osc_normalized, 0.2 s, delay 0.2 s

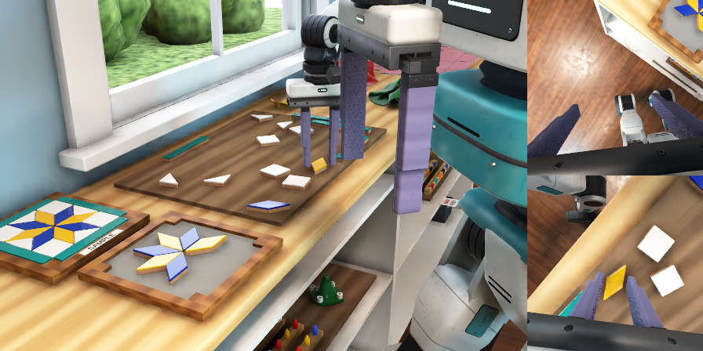R 212 -397 35, 0 0 -100, 99 -13 0, 41. L 340 180 252, 0 0 -100, 0 -100 0, 128. Base. Camera 571 701 485, -20 -90 -39, -97 22 -2

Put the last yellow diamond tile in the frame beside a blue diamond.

[-0.002, 0.006, -0.002, 0.000, 0.000, 0.000, 0.61, 0.000, 0.000, 0.000, 0.000, 0.000, 0.000, -1.00, 0.000, 0.000, 0.000]
